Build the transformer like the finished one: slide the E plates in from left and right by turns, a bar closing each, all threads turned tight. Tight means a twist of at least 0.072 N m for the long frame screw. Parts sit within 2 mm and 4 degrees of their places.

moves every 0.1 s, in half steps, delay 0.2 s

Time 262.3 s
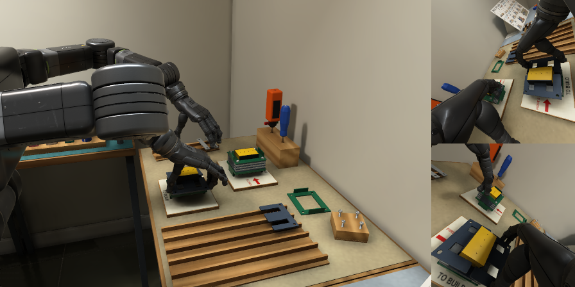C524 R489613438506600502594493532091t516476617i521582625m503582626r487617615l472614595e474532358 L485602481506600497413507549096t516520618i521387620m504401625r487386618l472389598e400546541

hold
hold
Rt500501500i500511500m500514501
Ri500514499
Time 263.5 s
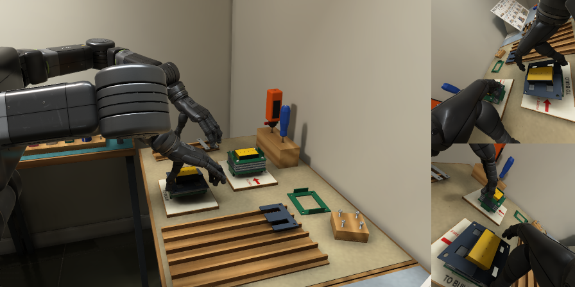C524 R488613440506600502594494532096t516476617i521593625m504599625r487617615l472614595e474532360 L485602481506600497413507549096t516520618i521387620m504401625r487386618l472389598e400546541

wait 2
R502496475500502504500
R504494453497504508500e495486459
R496492439497504508500e492484448
R480494442497502508500e491484454
R456496454
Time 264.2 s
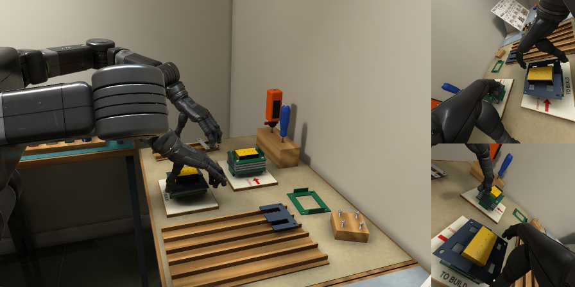C524 R488613436504600501595496531096t516476617i521593625m504598626r487617615l472614595e474531356 L486602481506600497413507549096t516520618i521387620m504401625r487386618l472389598e400546541

R438498468
R439500488m500500499
R455498505
R472500518
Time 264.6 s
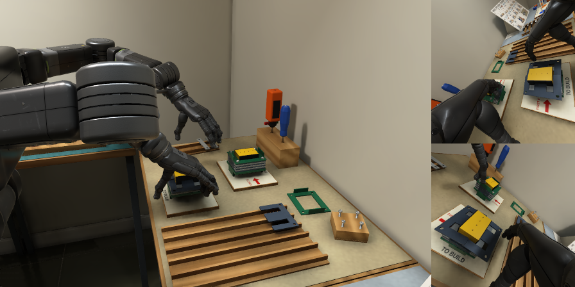C524 R481613426500600500595500530096t516476617i521593625m504598626r487617615l472614595e472529349 L485602481506600497413507549096t516520618i521387620m504401625r487386618l472389598e400546541

R481500526
R485498531e505500536
R489496529e503498537
R494496517i501500500e502496520
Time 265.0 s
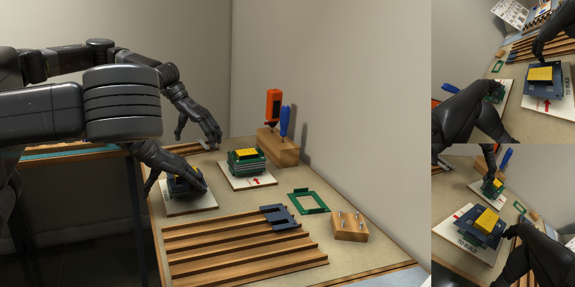C524 R475613429500600500595500530096t516476617i521593625m504598625r487617615l472614595e473531353 L486602481506600497413507549096t516520618i521387620m504401625r487386618l472389598e400546541

Re499496509
R500498493
R500498488
R502496489
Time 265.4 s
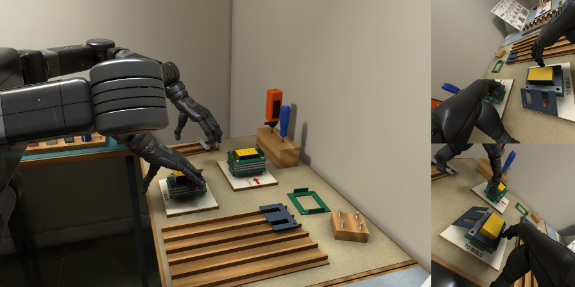C524 R473612433500600500595500530096t516476617i521593625m504598625r487617615l472614595e473530358 L486602481506600497413507549096t516520618i521387620m504401625r487386618l472389598e400546542

Ri499500500
hold
hold
R498500503
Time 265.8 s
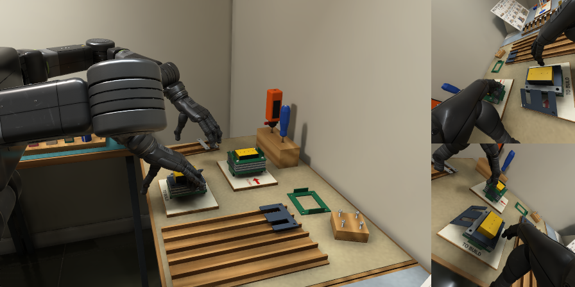C524 R474612431500600500595500530096t516476617i521593625m504598625r487617615l472614595e473530356 L486602481506600497413507549096t516520618i521387620m504401625r487386618l472389598e400546541

R499500506
R499500506
hold
R500498493
R501496487
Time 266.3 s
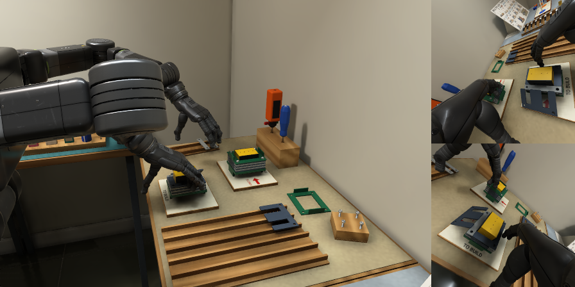C524 R474612433500600500595500530096t516476617i521593625m504598625r487617615l472614595e473530357 L485602481506600497413507549096t516520618i521387620m504401625r487386618l472389598e400546541

R501494487
R500496493
hold
hold
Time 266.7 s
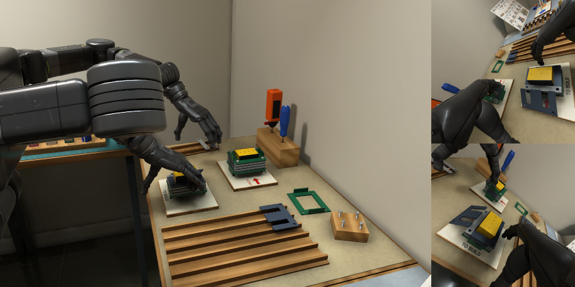C524 R474612431500600500595500530096t516476617i521593625m504598625r487617615l472614595e473530356 L485602481506600497413507549096t516520618i521387620m504401625r487386618l472389598e400546541

hold
R499490497 L498502496493492500500t499502499i500497498m500482494r500497498l500497498
R500482496 L494508494486484500500
R500468496 L491514492478476501500
R499458497e491470492 L489518491473472502500t500501500
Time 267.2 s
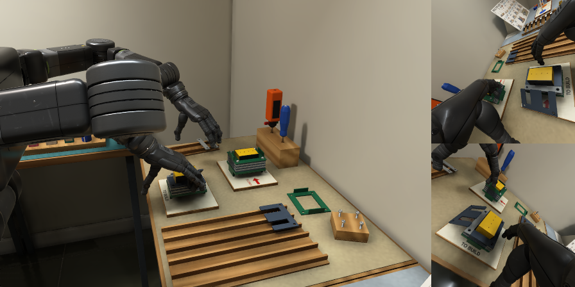C524 R474612431500600500595500530096t516476617i521593625m504598625r487617615l472614595e473530355 L486602481506600496413507548096t516521618i521386620m504398624r487386617l472389597e399547542

R498438499e488460490 L489522488470470502500
R498426499e483452485 L489522488470470502500
R498422499 L490518489471470501500
R497436498 L488522490473468502500
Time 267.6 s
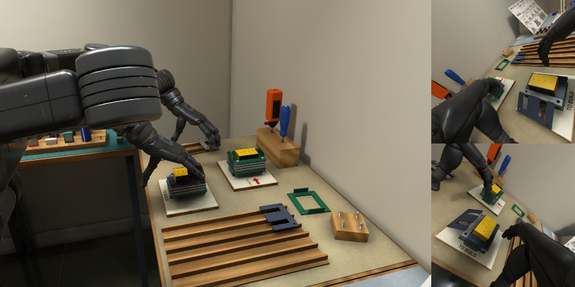C524 R474604430500600500595500530096t516476617i521593625m504598625r487617615l472614595e472524353 L484606478507598480405513530096t515522617i521384618m504384619r487383616l472388596e396552543

R498458499 L489522488471468501500
L489522488470468502500
L489524488470470502500
L489522488470470502500
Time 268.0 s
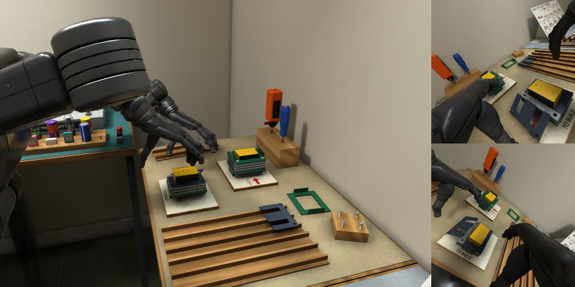C524 R474592430500600500595500530096t516476617i521593625m504598625r487617615l472614595e469517350 L482610476512592464401516506096t515522617i521384618m504384619r487383616l472388596e391559544

L488524490470468502500
L488522490470468502500
L488518490476474501500
L490514489480480502500
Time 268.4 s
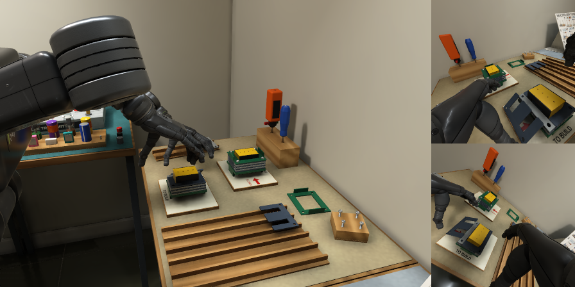C524 R474592431500600500595500530096t516476617i521593625m504598625r487617615l472614595e469517350 L480615473520584449402513483096t515522617i521384618m504384619r487383616l472388596e387568544

L495508492488488500500
hold
hold
L498498499500500500500
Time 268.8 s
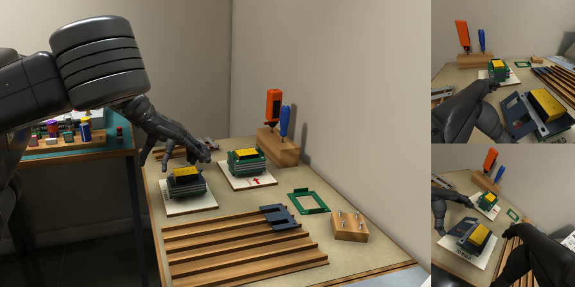C524 R474592431500600500595500530096t516476617i521593625m504598625r487617615l472614595e469517350 L479618472527576441406508467096t515522617i521384618m504384619r487383616l472388596e383576543

hold
Li500509505m500511505
Li500515505m500513504
Li500516505m500514503
Li500515504m500514503
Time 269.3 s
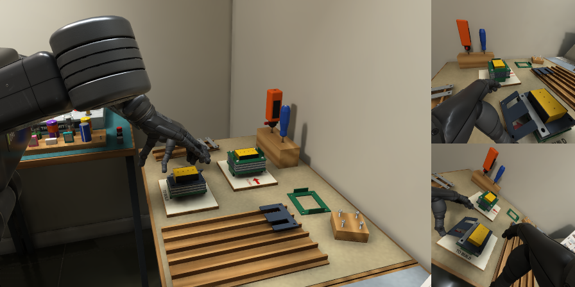C524 R474592431500600500595500530096t516476617i521593625m504598625r487617615l472614595e469517350 L479618472528576441406508467096t515522617i521388621m504389622r487383616l472388596e383576543

Li500510502
hold
hold
Lm500501500
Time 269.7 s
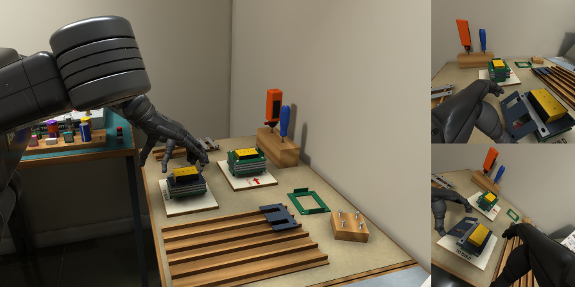C524 R474592431500600500595500530096t516476617i521593625m504598625r487617615l472614595e469517350 L479618472528576441406508467096t515522617i521407625m504405625r487383616l472388596e383576543

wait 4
L499496497
hold
hold
L505506489
L510514480502500501500
L510520476
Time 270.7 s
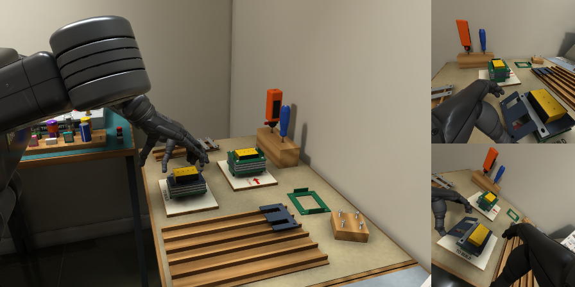C524 R474592431500600500595500530096t516476617i521593625m504598625r487617615l472614595e469517350 L479618471528576441406508467096t515522617i521408625m504406626r487383616l472388596e383576543

L507518481
hold
L500502496
L498498499e503494502
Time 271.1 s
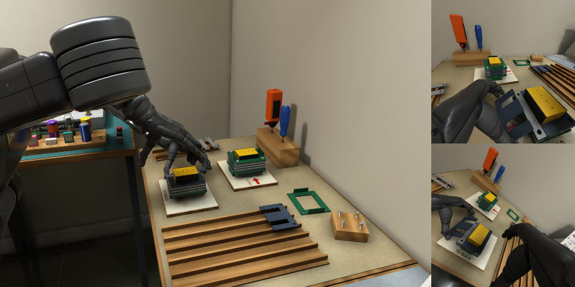C524 R474592430500600500595500530096t516476617i521593625m504598625r487617615l472614595e469517350 L481622468527576441406508467096t515522617i521408625m504406626r487383616l472388596e386580540

hold
hold
hold
Li500514500m500512500
